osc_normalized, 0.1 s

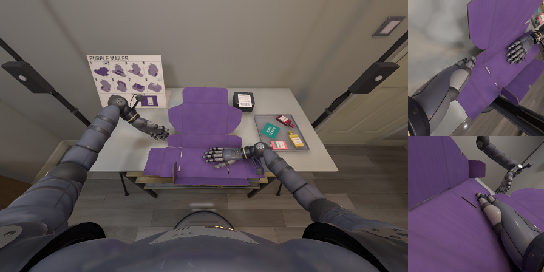R 422 -84 239, -1 46 -89, -1 89 46, 30, tips 55 104 74, 27 143 97, 5 154 102, -17 145 97, -39 123 85. L 465 223 385, -80 -41 -44, -59 40 70, 30, tips 55 -104 74, 27 -144 97, 5 -153 102, -18 -145 98, -40 -123 85. Base. Head 0 54. Camera 121 1 919, 58 0 -81, 0 -100 0

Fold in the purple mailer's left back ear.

[0.000, 0.000, 0.000, 0.000, 0.000, 0.000, 0.44, 0.000, 0.000, 0.000, 0.000, 0.000, 0.000, 0.000, 0.000, 0.000, 0.000, 0.000, 0.000, 0.000, 0.000, 0.000, -0.093, -0.005, 0.000, 0.000, 0.000, -0.014, 0.38, 0.000, 0.000, 0.000, 0.000, 0.000, 0.000, 0.000, 0.000, 0.000, 0.000, 0.000, 0.000, 0.000, 0.000, 0.000, 0.000, 0.000, 0.000, 0.000, 0.000]
